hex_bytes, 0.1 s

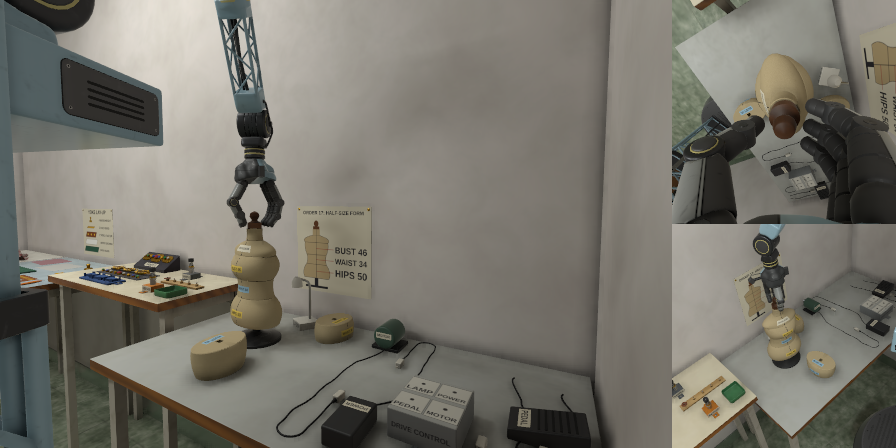R -237 50 1046, 0 100 -1, 86 1 51, 52, tips 0 -39 176, 30 36 178, 0 37 178, -30 36 178. Camera 415, 0 6 100, 100 0 0

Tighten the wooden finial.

8068158018047FD5B2A8F800800800800800800800800800800800800
